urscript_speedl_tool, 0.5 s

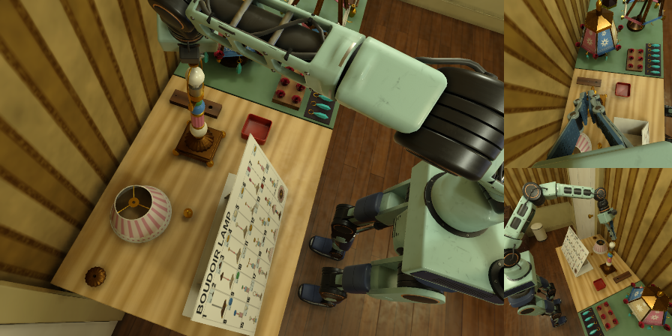R -68 529 508, -4 87 49, 100 0 8, 4. Base. Camera 929, 10 90 42, 99 -11 0

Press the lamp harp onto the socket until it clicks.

speedl(in_tool([0.000, 0.000, 0.000, 0.00, 0.00, 0.00]), a=5)
rq_move(212)
set_base([0.000, 0.000, 0.000])
